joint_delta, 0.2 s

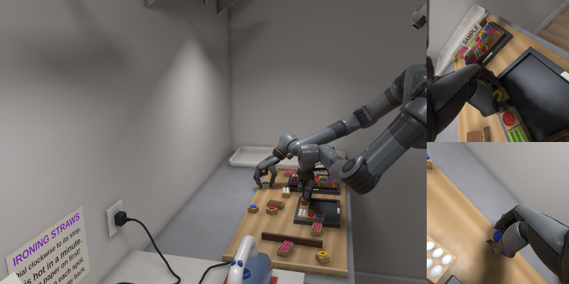R joints 34 43 -55 78 36 -38 32, 656 -217 33, 0 0 -100, 96 27 0, 27, tips 16 25 124, 25 69 125, 6 68 125, -13 41 62. L joints 37 23 -66 96 44 -62 -19, 458 -69 41, 10 20 -97, -5 98 19, 35, tips 17 -22 124, 26 -73 125, 6 -73 124, -14 -43 56. Torso joints 775. Base. Camera 280 1515 709, 33 -91 -26, -94 -33 -3

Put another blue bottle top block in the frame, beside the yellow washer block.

R501508504513505492500485t501511498i500494499m500495498r500500497 L552450485446522409534501t500500500i500500500m500499500r500500500 B500500500
